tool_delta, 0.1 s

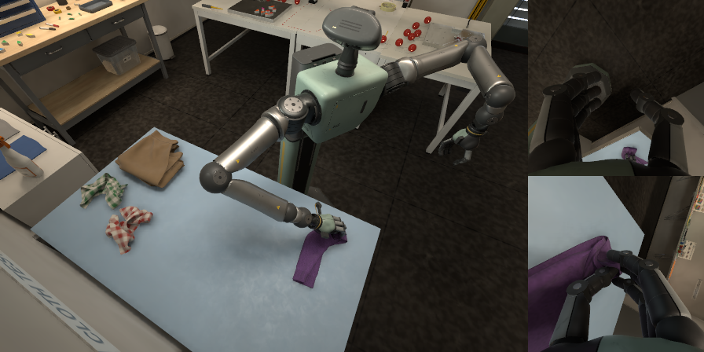R 323 979 454, 77 63 8, 63 -78 6, 0, tips 0 -6 144, 23 -4 144, 0 12 148, -23 0 144. L 830 829 732, 0 100 0, 27 0 -96, 43, tips 0 31 145, 23 -30 146, 0 -30 147, -23 -30 147. Base. Camera 1824, 0 80 60, 100 0 0

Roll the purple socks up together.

R500495497498500500499t500509495i500499499m500489496r500500500 L500500500500500500501t500500500i500500500m500500499r500500499 B500500500
